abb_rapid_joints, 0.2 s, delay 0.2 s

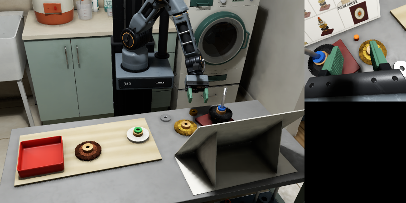R joints -44 27 126 -116 49 -27, 488 235 127, 90 -8 -43, -8 -100 0, 56. Torso joints 524. Camera 1489 -114 814, -82 12 -57, 12 99 4
MoveAbsJ [-44.0,27.0,125.9,-116.2,49.3,-27.1], vmax, fine, tool0;
g_MoveTo 56.2;
Set_torso [524.3];

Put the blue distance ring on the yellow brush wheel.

MoveAbsJ [-52.3,30.1,115.9,-107.8,48.0,-36.3], vmax, fine, tool0;
